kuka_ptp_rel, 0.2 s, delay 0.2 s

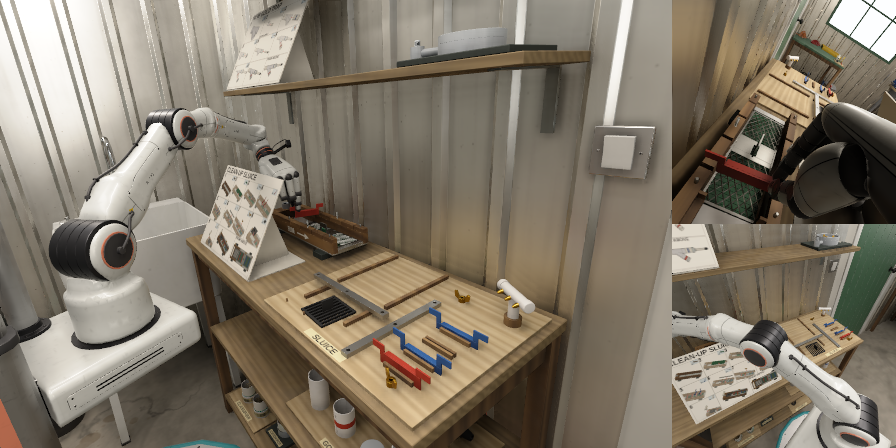R joints -19 49 56 -81 125 91, 711 52 124, 7 -17 -98, -39 -91 13, 0, tips 23 57 176, 24 75 178, 9 64 89, -15 61 79, -31 59 72. Torso joints 478. Base. Camera -213 -814 483, 75 57 -33, 58 -81 -7

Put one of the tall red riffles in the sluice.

PTP_REL {A1 -0.16, A2 -0.54, A3 1.75, A4 1.34, A5 -2.47, A6 3.04}
